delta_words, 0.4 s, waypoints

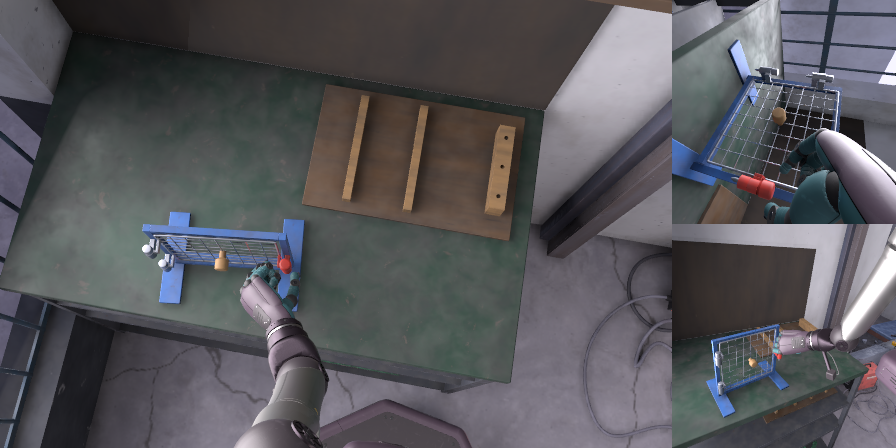R -100 1293 249, 30 58 76, -93 -1 37, 23, tips 15 20 124, 16 72 126, 7 44 67, -10 42 59, -22 40 54. Base. Camera 2282, 0 97 25, 100 0 0

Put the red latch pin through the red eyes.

R left 18 up 53 near 47 tipaway 0 close 1t500501500i500500500m499500507r500500505l500499504 B500500500
